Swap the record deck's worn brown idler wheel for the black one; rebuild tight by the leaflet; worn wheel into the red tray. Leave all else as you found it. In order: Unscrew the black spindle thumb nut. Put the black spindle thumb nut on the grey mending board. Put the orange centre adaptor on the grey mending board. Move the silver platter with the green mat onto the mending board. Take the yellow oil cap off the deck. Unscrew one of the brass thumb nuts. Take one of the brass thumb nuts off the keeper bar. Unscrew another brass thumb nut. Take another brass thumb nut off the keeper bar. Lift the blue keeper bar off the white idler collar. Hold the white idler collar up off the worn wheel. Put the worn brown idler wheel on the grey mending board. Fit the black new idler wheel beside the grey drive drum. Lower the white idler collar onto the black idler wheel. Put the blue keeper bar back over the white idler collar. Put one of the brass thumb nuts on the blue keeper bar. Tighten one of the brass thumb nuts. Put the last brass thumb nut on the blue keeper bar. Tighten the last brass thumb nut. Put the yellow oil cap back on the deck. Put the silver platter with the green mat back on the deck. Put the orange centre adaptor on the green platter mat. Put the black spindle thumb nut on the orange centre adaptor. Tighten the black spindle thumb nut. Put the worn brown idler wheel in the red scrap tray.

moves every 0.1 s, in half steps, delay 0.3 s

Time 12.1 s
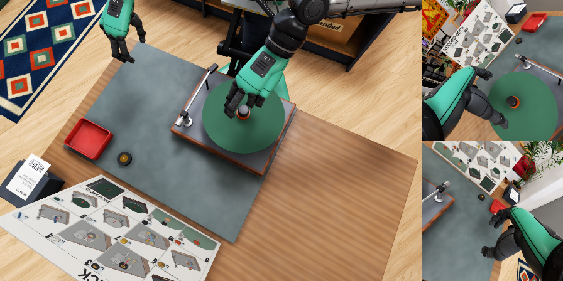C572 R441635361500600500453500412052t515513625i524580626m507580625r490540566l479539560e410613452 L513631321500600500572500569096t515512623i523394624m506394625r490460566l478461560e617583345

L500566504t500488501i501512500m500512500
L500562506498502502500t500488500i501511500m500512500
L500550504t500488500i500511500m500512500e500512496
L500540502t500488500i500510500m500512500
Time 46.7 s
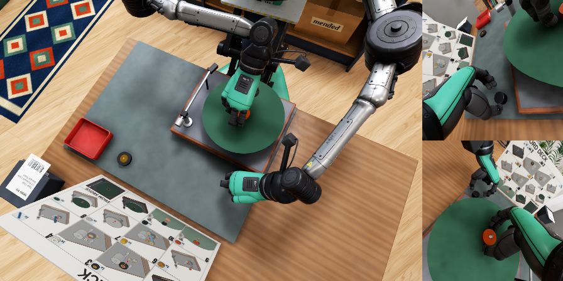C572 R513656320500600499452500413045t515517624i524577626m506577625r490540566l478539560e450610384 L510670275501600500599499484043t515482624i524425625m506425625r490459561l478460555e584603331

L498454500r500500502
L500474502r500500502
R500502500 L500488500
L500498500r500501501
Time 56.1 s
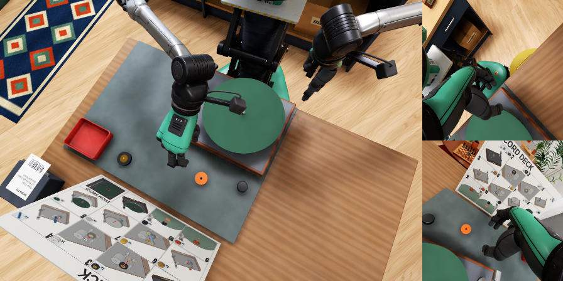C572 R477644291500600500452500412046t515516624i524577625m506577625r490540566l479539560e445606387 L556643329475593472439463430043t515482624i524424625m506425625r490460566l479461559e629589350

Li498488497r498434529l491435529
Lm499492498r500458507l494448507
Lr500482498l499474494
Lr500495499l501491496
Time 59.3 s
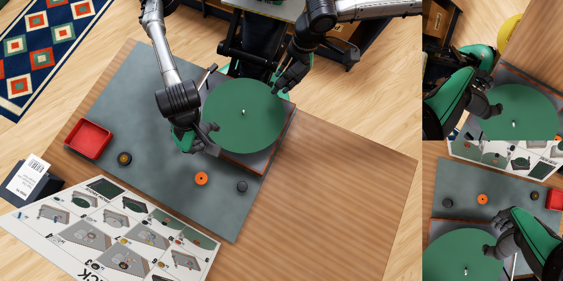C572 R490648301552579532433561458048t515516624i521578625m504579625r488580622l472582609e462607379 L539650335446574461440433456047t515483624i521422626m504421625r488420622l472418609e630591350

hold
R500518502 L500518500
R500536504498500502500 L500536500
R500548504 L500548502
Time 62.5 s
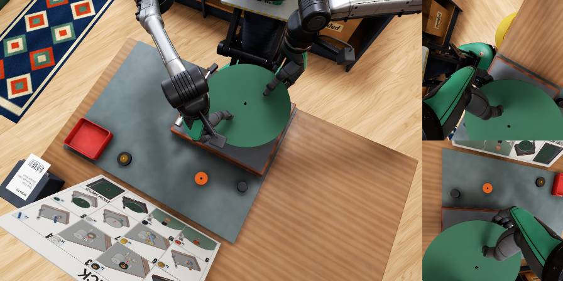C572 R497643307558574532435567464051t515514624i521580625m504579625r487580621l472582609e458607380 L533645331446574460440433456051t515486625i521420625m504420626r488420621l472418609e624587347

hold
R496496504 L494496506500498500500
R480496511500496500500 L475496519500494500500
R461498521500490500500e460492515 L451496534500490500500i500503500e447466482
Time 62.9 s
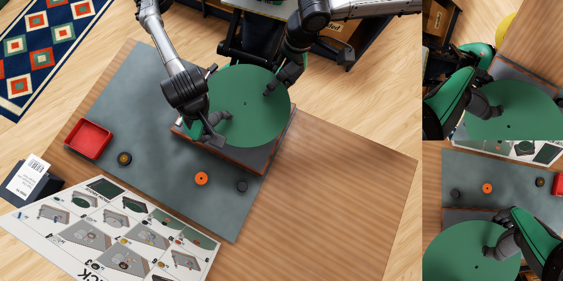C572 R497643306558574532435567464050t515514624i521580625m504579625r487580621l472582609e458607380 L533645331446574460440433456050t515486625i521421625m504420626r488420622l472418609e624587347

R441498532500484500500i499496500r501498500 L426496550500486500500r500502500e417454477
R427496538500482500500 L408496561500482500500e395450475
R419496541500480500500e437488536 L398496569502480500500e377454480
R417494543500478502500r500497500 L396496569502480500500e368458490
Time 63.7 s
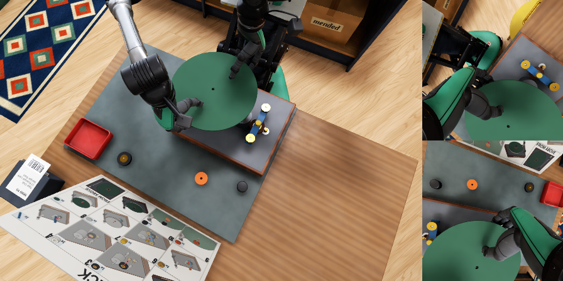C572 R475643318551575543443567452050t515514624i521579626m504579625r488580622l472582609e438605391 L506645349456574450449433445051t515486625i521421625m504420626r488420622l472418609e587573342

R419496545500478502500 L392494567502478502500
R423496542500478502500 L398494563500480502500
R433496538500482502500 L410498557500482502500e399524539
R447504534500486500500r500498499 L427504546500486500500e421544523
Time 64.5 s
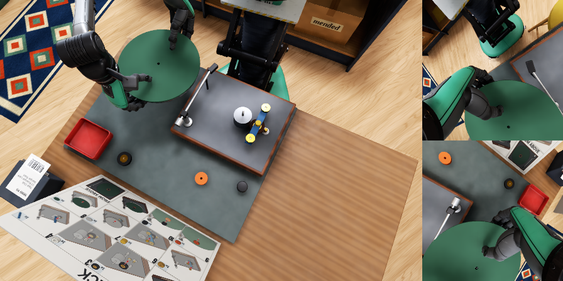C572 R444644335538574555459567438050t515514624i521579626m504579625r488579622l472582609e423607407 L466646373471574440466433434050t515486625i521421625m504420626r487420621l472418609e542579353

R504552500496500496500 L506554498498500496500i500502500e488556488
R506552500494500490500i499498500r500499500 L506552498494500490500e482556497
R504542500492500486500 L504544500492500486500e478552505
R502540502492502486500 L504542500491500484500e474550511
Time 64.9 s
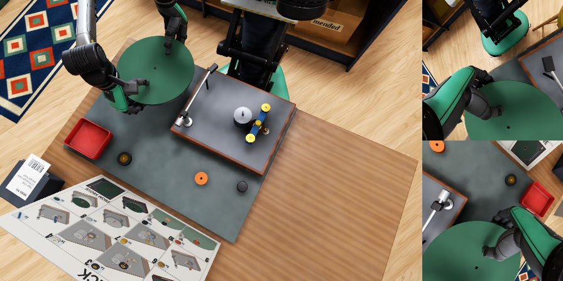C572 R442655335537574556460567437050t515514624i522579625m504579625r488579621l472582609e422612408 L464657375472574439468433433050t515486625i521421626m504420626r487420622l472418609e538591351

R502536500491502484500 L504538500491500484500e476546513
R504532500492500486500 L504534500494500486500e480542513
R504528500492500490500 L504530500496500490500e484536511
R506522500494500494500 L506524500496500494500e494528504
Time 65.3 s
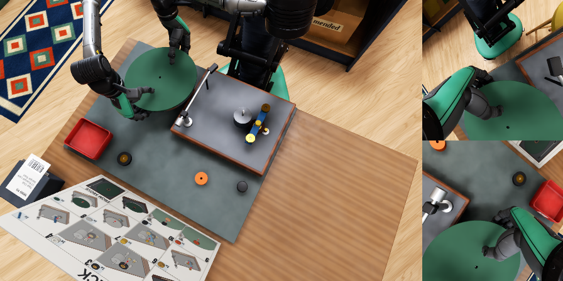C572 R443665335544573552466567434050t515514624i521580625m504579625r487581622l472582609e420617412 L465667374479573435461433437050t515486625i521421626m504420626r487420622l472418609e533602352

R506518500 L506518502e498526500
R504510500r500497499 L504510500i501503499r500504500e502520498
Re502510500
Rr500498500 L502502500i500498500r500499500
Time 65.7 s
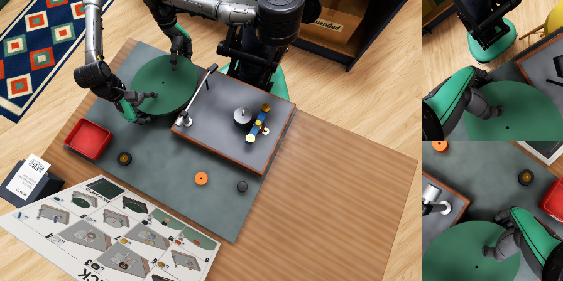C572 R444672335549572549472566431050t515514624i521580625m504579625r487581622l472582609e420621413 L465673374484572432457433440050t515486625i521421626m504420626r487420622l472418609e531608354

Ri501499500
R500498500 Lr500497500
R500500498 L502500502
R498500494 L504500508e500508500
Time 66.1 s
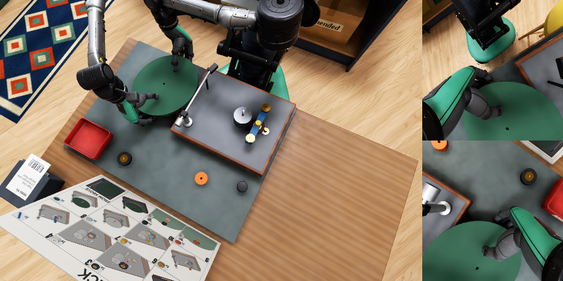C572 R444673335549572549471566431050t515514624i521578625m504579625r487579621l472582609e420622413 L466674374484572432457433440049t515486625i521422625m504421626r487422622l472418609e531610353

R494498488i500501500r501500500 L508500514e502516498
R489498482r500501500 L511500520e500518500
R487494480i499502500 L511494520e500512500
R487476480r500501500 L511476522e496500502
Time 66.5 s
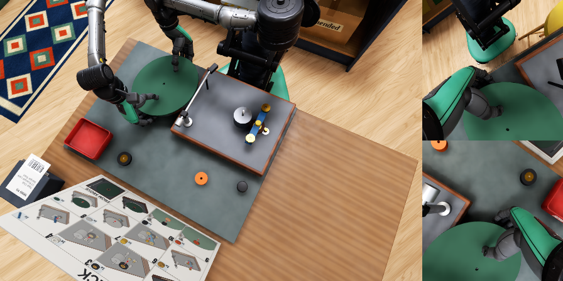C572 R444673334549572549471566431049t515514624i522577625m504579625r487578621l472582609e421622412 L466674375484572432457433439050t515486625i521421625m504421626r487420622l472418609e531611353

R487458484r500501500 L509458520
R490440490500502502500 L506440514502502502500e502466498
R490430496502506506500 L508432504504506504500e512456490
R488430502506514510500 L514430494506512510500
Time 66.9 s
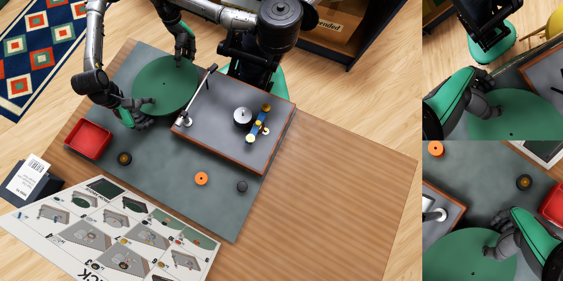C572 R441670330549572549471566431050t515514624i521579625m504579625r488579621l472582609e423620408 L468671379484572432457433440050t515486625i521421625m504421626r487420622l472418609e532612353

R488436506510518514500 L520434487508518514500e545456465
R486438508511520516500 L521436483511520516500e555440464
R488442508511518516500 L521440483511520516500e555448468
R488452508510516514500 L518452485508516512500e547460476
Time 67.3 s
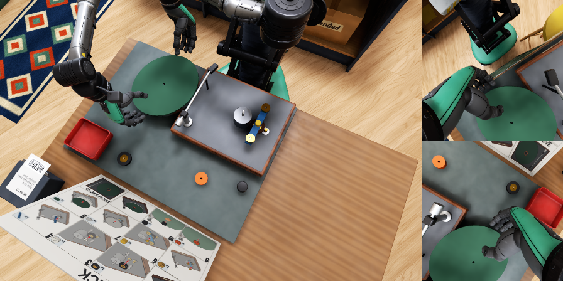C572 R439658329549573548466566434050t515514624i521579625m504579625r488580621l472582609e423615407 L470660380478573435456433440050t515486625i521421625m504421626r487420622l472418609e535605350

R492464506508512510500 L512464490506512508500e538466485
R496480502 L504480494504506504500e520480493
Le506496498
L500500500500500500500
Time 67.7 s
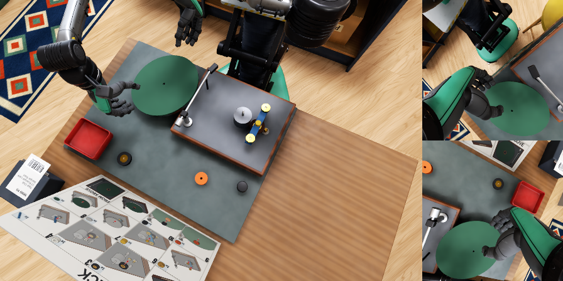C572 R436646331547575547450566444050t515514624i521579625m504579625r488580621l472582609e423609406 L473648377462574445455433441050t515486625i521421625m504421626r487420622l472418609e546595344

hold
hold
hold
hold
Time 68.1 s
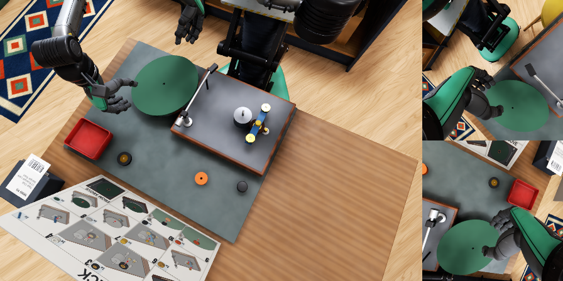C572 R436644331547575547448566447050t515514624i521579625m504579625r488580621l472582609e424607406 L474646376459574447455433441050t515486625i521421625m504421626r487420622l472418609e548593343

hold
R502498500
hold
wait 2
Li500499500
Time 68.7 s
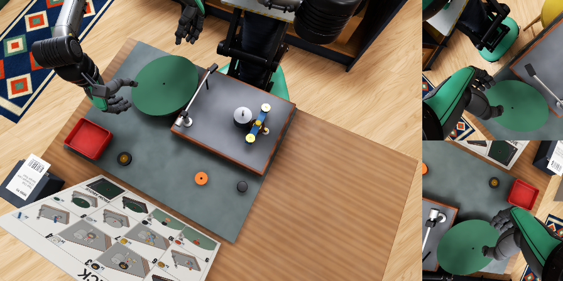C572 R436644331547575547448566447050t515514624i521579625m504579625r488580621l472582609e424607406 L474646376459574447455433441050t515486625i521421625m504421626r487420622l472418609e548593343

Lt500504500i499494501m500507497r500503499
Lt499513501i497485501m501522485r501520492l502511499
Lt499521500i495479500m501532466r502536473l504530490
Lt500521498i495481497m502526460r502534456l506540469
Lm501513470r502518457l505530457
Lt501506498r501505477l501511466
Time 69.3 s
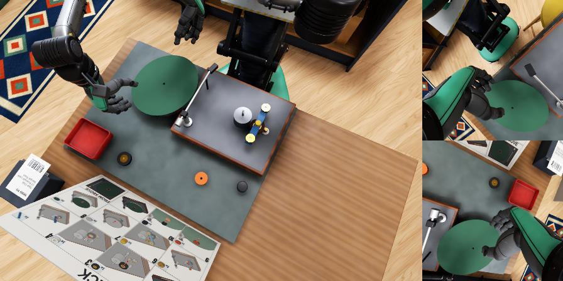C572 R436644331547575547448566447050t515514624i521579625m504579625r488580621l472582609e424607405 L474646376459574447455433441059t514499626i518406626m505444608r488442611l474433607e548593343

Lm500501493l501501484
Li500499500m500500495r500500498
Lt500501500r500499496l501500496
Rt500499500i500501500 Lr500500498l500500498
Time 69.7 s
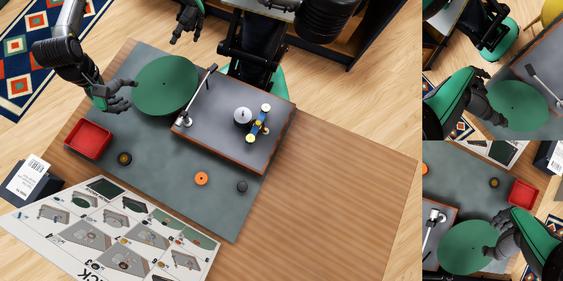C572 R436644331547575547448566447050t515514624i521579625m504579625r488580621l472582609e424607405 L474646376459574447455433441071t515511623i515395624m506457578r490461570l478461564e548593343

Rt500494501i501508501m500504500r500494499l500498500 Lr500500498l500500498
Rt500484501i502517501m501513501r501474487l502483498 Lr500499499
Rt500478499i502519500m502521500r502463467l506462483 Lr500499499
Rt500481498i502517498m502522500r502470453l507460461
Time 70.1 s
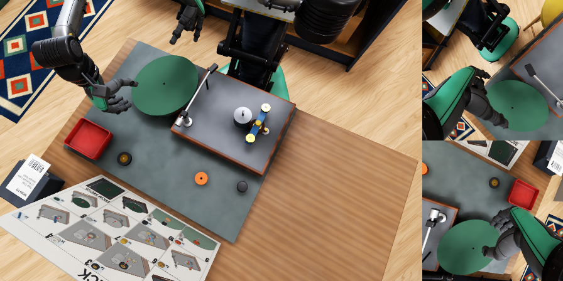C572 R436644331547575547448566447054t515513625i521582626m504580625r488578621l472582609e424607405 L474646376459574447455433441072t515513623i515394624m506457574r490461567l479461561e548593343

Rm501514499r501489462l504478456
Rt500495499r501498480l501495472
Rl500501491
Rr500500498l501500498
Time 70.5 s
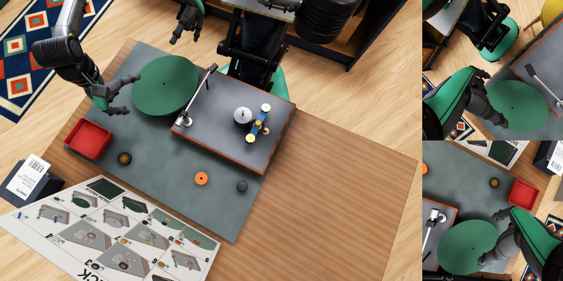C572 R436644331547575547448566447096t515490624i523603625m506603626r490540579l479539580e424607405 L474646376459574447455433441072t515512623i515394624m506457574r490460566l479461560e548593343

Rt500505501i500495501m500495500r500500498l500501497 L506496490t500495502i500505502
Rt500511501i500489501m500489500 L519490473t500489502i500511502
Rt500511501i500488500m500488500 L536480451t500489501i500511501
Rt500513500i500489500m500488500 L550474430500502500500t500489500i500511498
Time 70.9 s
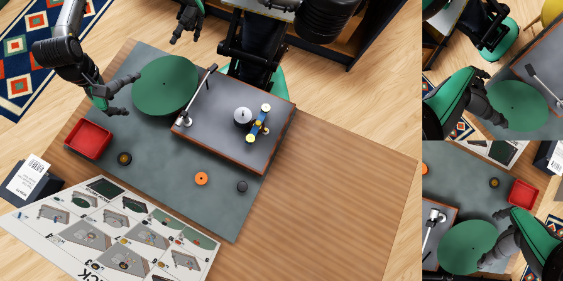C572 R436644331547575547448566447096t515489623i523604625m506605625r490540567l479539562e424607405 L474646375459574447455433441071t515511623i515395624m506457574r490460566l479461560e549593343

Rt500512500i500489500m500488500 L559474418504514496500t500491495i500511491
Rt500513500i500488500m500488500 L567476414508534492500t500490489i501513484
R500496508496498504500t500507500i500498500m500498500 L565482416512552486500t500488483i501511485
R505490524488494512500t501524497i499490499m500490498r500500498l500500498 L558490426511562484500t500490486i501510491
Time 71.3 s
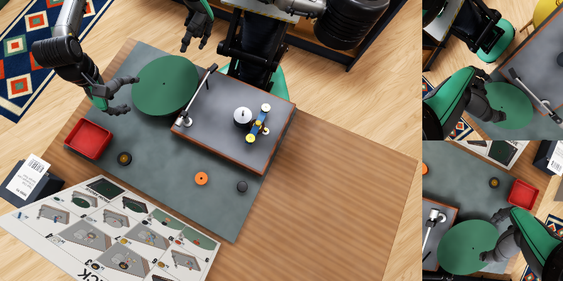C572 R436644331547575547448566447069t515505624i523588626m506589625r490540566l479539560e424607405 L483641362458575449452434442046t515496624i515413622m506457574r490460566l479461560e562593337

R507484540483490519500t500502500i500497500m500496500r500501500l501500500 L548496438511566480500t501489492i501510497
R509482546479490521500t501513498i500491499m500491499r500500499l500500499 L542500449507568478500t501490498i500505500e530482501
R509482546477488519500t500491501i501502500m500501501r500500501l500500501 L537502455505568476500t501495499i501505500e524452507
R509484546477488517500 L533500457503568476500t500499500e515440516
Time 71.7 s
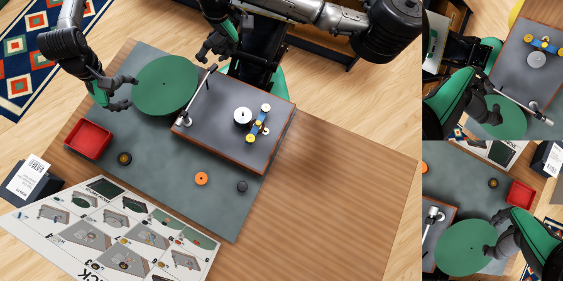C572 R437643335539581543445558440040t515523623i523578625m506578624r490540565l479539559e420607412 L495639348450583475426445463025t516482607i517427608m506457574r490460566l479461560e577596333

R509484546479488517500 L531500459501568476500e511442518
R509484546477488519500 L531502461497568478500t500499500i500501500e505450518
R509486546477488517500 L531504463493568476500i500502499e505450520
R509486546477490517500 L531504463491568476500t501492498i501508497m500500498r500500498l500499498e505458518
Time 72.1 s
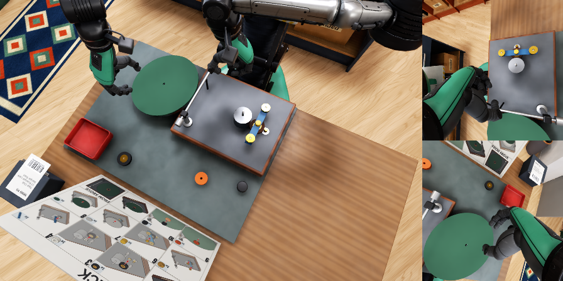C572 R438640344524592531444539427049t515515624i524579625m506579625r490540566l478539560e413606426 L503640339459591501409459502018t517477607i517432608m506457574r490460566l479461560e581586335

R509484544476490515500 L531500463489568478500t500499500i500501500m500499500r500500499l500500499e510470514
R509488546476488515500 L533504463487568480500t500499500i499498501
R509486544476488515500 L531504463483568481500m500500501r500500501l500500501
R509486542478490515500 L531504465481568483500
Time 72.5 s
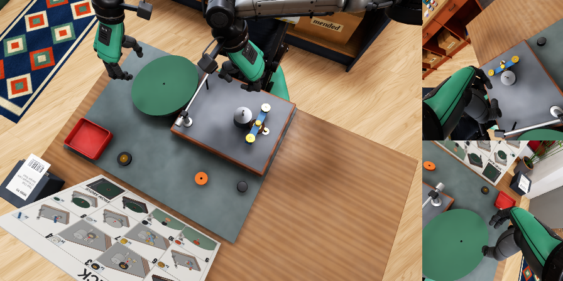C572 R439637352510598515446518418050t515514624i524579625m506579625r490540566l478539560e410606440 L510641332478597513416475547010t517472606i518437606m506457573r490460565l479461559e583578339

R507492532484492509500 L531506467480568487500i500499500
R505496516492496504500 L533512467478568489500
L533526467478566491500e564508506
R500500498 L533546467478562493500e570528502
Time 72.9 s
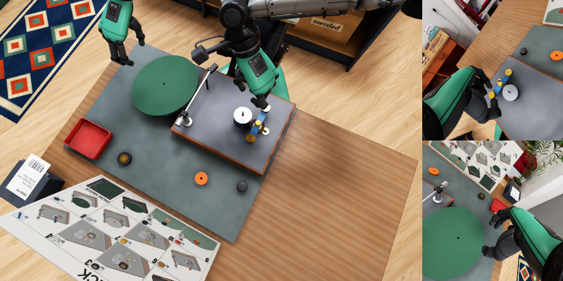C572 R441635360500600500451500413050t515514624i524579625m506579625r490540566l478539560e410607453 L517642324495600508447491584014t517473606i517433608m506457574r490460566l479461560e591578339

L527558475482546497500
L518566487490526498500
L506562496
L500554500
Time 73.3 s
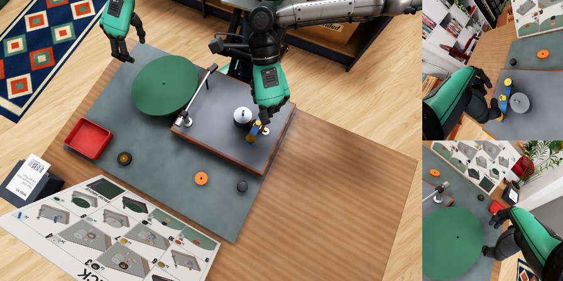C572 R441635360500600499452499412050t515514624i524579625m506579625r490540566l478539560e410607454 L524650317501600495486505599014t517473606i517432607m506457574r490460566l479461560e604583339

L500536500
L502516500
hold
L500500502
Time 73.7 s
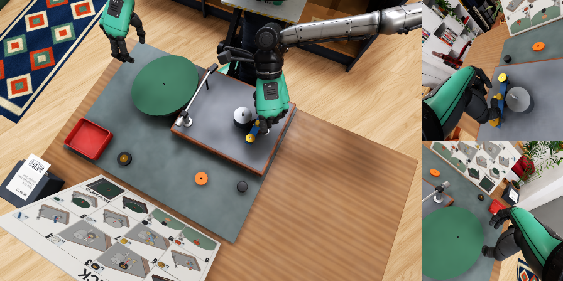C572 R441635360500600499452499412050t515514624i524579625m506579625r490540566l478539560e410607454 L525661317501600493490507599014t517473606i517432607m506457574r490460566l479461560e604587338

hold
L500506500
L500514498
L500520496
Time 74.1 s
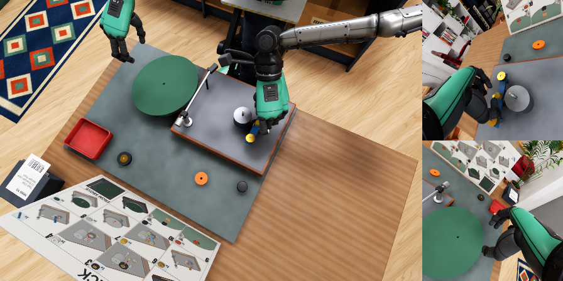C572 R441635360500600499452499412050t515514624i524579625m506579625r490540566l478539560e410607454 L525662317501600493490507599014t517473606i517432607m506457574r490460566l479461560e603588337

L500522498
L502518498
L502514500
L500512500
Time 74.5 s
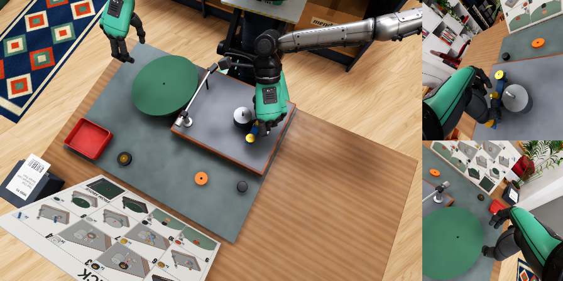C572 R441635360500600499452499412050t515514624i524579625m506579625r490540566l478539560e410607454 L525665316501600493490507599014t517473606i517432607m506457574r490460566l479461560e603589337

L500510500
L500508500
hold
hold
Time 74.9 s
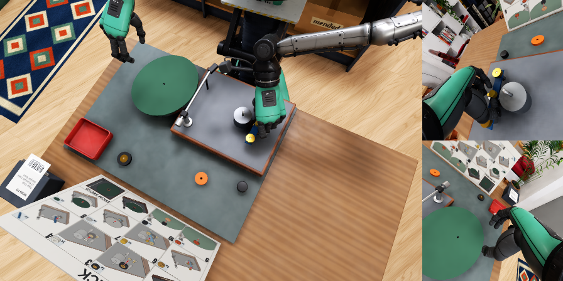C572 R441635360500600499452499412050t515514624i524579625m506579625r490540566l478539560e410607454 L525668316501600493490507599014t517473606i517432607m506457574r490460566l479461560e602590336

Lt501501501
hold
Lt501496501i501505500
hold
Li500505500
Li500505500
Lt500498500i500505500
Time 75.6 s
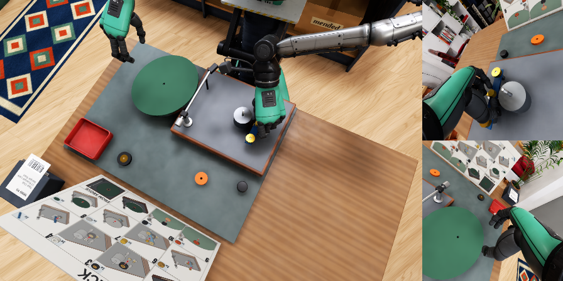C572 R441635361500600499452499412050t515514624i524579625m506579625r490540566l478539560e410607454 L525668316500600493490507599009t517471606i518436608m506457574r490460566l479461560e602590336

Lt500498501i501505500
Lt500497501i500500499
Lt501491496i502510494m500500499r500500499l500500499
Lt503481489i504519487m500500497r500500497l501500497
Lt504474482i506525480
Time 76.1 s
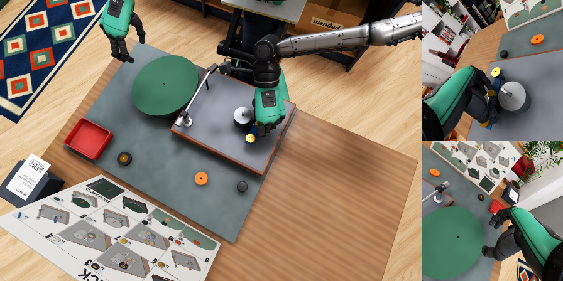C572 R441635361500600499452499412050t515514624i524579625m506579625r490540566l478539560e410607454 L525668316500600493490507599004t517467606i518440608m506457574r490460566l479461560e602590336

Lt504474483i506525481m500500497r500500497l501500497
Lt504473482i506526480m500500497r500500497l501500497
L500500498i506527480m500500497r500500497
L500498498m500500497r500500497l500500498
L500496498
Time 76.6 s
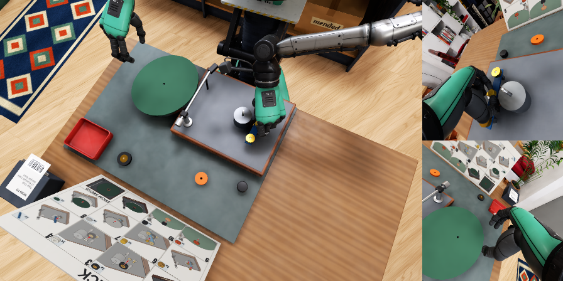C572 R441635361500600499452499412050t515514624i524579625m506579625r490540566l478539560e410607454 L525668316500600493490507599003t518466606i518440608m506457570r490460563l479461556e602590336

L500494498t504474481i506527479m500500497r500499497l500500498
L500494498
L500492498498500500500
L500488498t504473480m500499498r499499499l500499499
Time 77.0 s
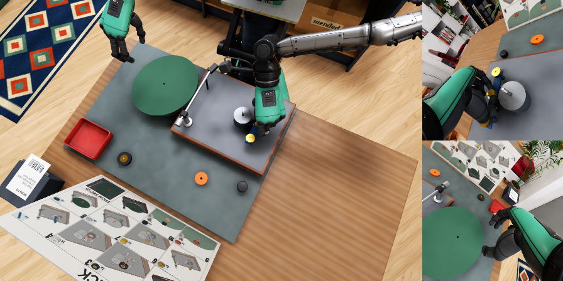C572 R441635360500600499452499412050t515514624i524579625m506579625r490540566l478539560e410607454 L525668316501600494490507599002t518466606i518441608m506457567r490460559l479461554e602590336

L500488500t504474481i507528478
L500494500t504475484r500499499l500499499
L500496500
L500494500
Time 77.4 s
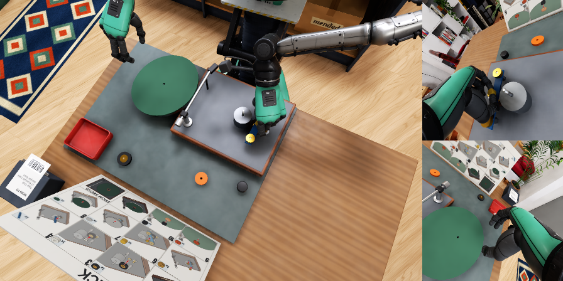C572 R441634360500600499452499412050t515514624i524579625m506579625r490540566l478539560e410607454 L525666316500600492491508599000t518463604i518441608m506456564r490459557l479460552e603590337

L502494502t504476484i507528477m500499499r499499499l500499499
L502492502
L500490500
L500486500
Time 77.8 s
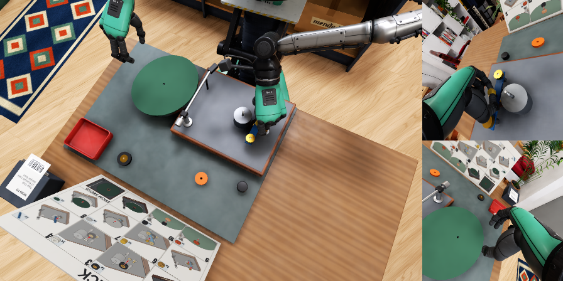C572 R441635360500600500452499412050t515514624i524579625m506579625r490540566l478539560e410607454 L525665316501600493490507599000t518463604i518441608m506456563r490459557l478459551e603589337

L500484500
L500486500
hold
hold
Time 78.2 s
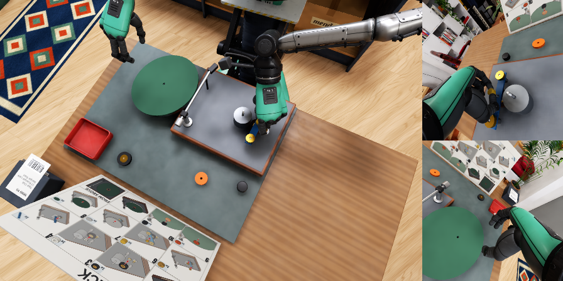C572 R441635360500600499452499412050t515514624i524579625m506579625r490540566l478539560e410607454 L525663316501600493490507599000t518463604i518441608m506455562r490458556l478458551e604588337

hold
L505500482t503479488i506526481r500499500
L509498462t502483491i505523484r500499499
L512498448t501487495i504519488l500499500
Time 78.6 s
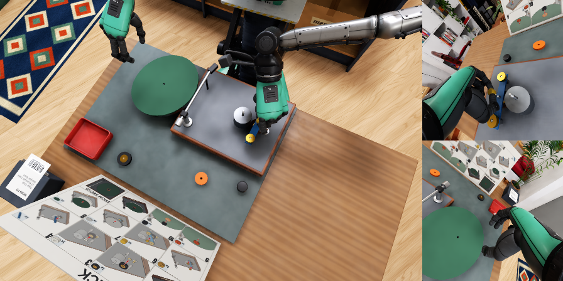C572 R441635360500600499452499412050t515514624i524579625m506579625r490540566l478539560e410607454 L525662316501600493490507599000t518463604i518441608m506455562r490458556l478458551e604588337

L514498446t501490496i503516490
L514504446t501491496i503515491e512500504
L514514452t501491496i502513492
L509528466t501491496i502512493
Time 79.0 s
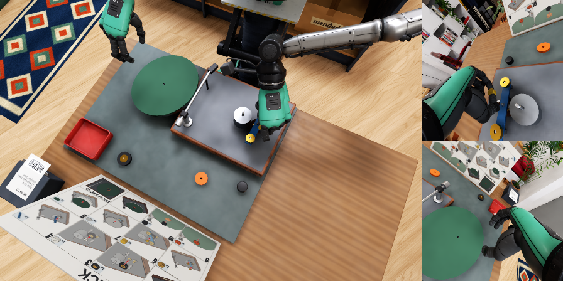C572 R441635360500600499452499412050t515514624i524579625m506579625r490540566l478539560e410607454 L527662308501600493490507599002t518465605i518442608m506455562r490457555l478458550e607589338

L505542482l501501500
L502542492t502492497
L502536498i499511494
L500524500i499510494r500500501
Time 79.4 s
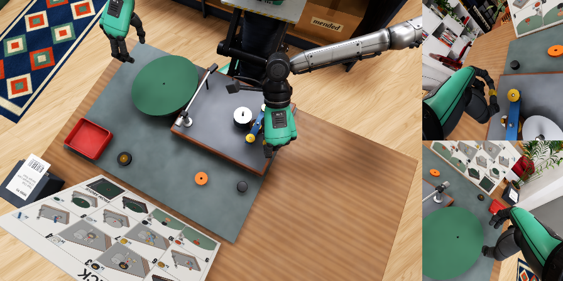C572 R441635360500600499452499412050t515514624i524579625m506579625r490540566l478539560e410607454 L529666299501600493491507599002t517466606i522443608m506455562r490457555l478458550e607591337

L500518502
L500514500
L500512500i502509495
L500508500
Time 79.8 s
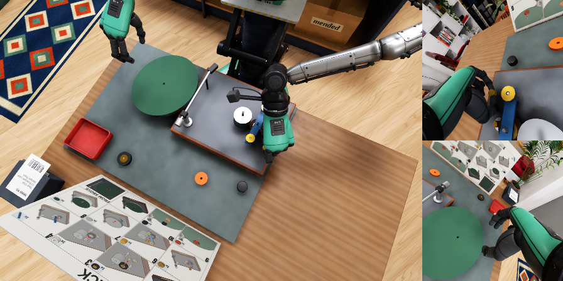C572 R441635360500600499452499412050t515514624i524579625m506579625r490540566l478539560e410607454 L529673299501600493490507599003t518467607i518443608m506455562r490457556l478458550e606594336

hold
hold
Lt501496499i501505498
Lt500500501i500501500
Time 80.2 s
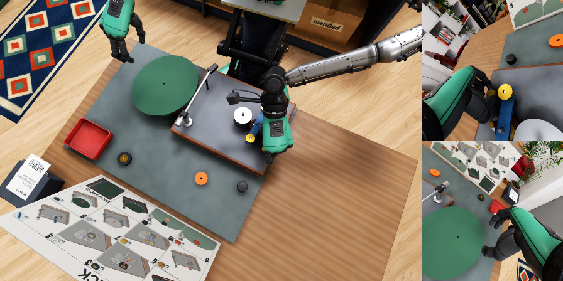C572 R441635360500600499452499412050t515514624i524579625m506579625r490540566l478539560e410607454 L529675299501600493491507599003t518467606i519443608m506455562r490457556l478459550e605595336

Lt500501500i500499500
Lt500502500i500499499
Lt500503500i500499499
Lt500504501i500498500
